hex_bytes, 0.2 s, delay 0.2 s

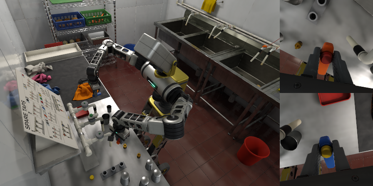R -268 900 929, 0 100 0, -51 0 86, 24. L -57 901 555, 0 100 0, -77 0 64, 24. Base. Camera 1095, 5 68 73, 100 -7 0

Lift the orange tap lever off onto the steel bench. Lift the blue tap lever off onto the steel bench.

73F89BA11800800800FFF7B1753A237FB800745FFF800800800
